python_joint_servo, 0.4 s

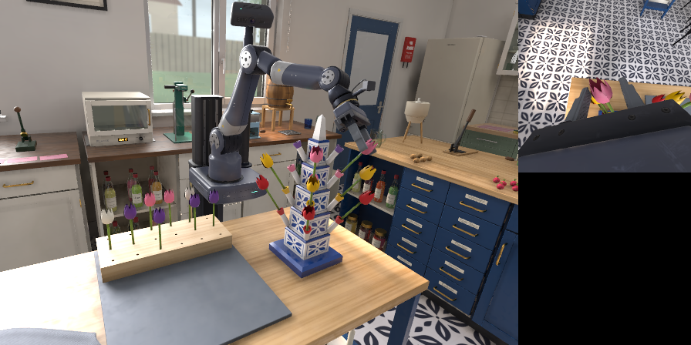R joints -13 32 61 -16 44 -2, 708 110 361, 71 -3 -70, 26 -92 30, 52. Torso joints 584. Base. Camera 1230 -529 553, -81 49 -34, 50 86 5
arm.servo_j([-0.234, 0.555, 1.064, -0.287, 0.764, -0.033])
arm.gripper.move(0.052)
torso.move(0.584)
base.move(0.000, 0.000, 0.000)

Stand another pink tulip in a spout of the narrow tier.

arm.servo_j([-0.264, 0.525, 0.986, -0.278, 0.878, -0.034])
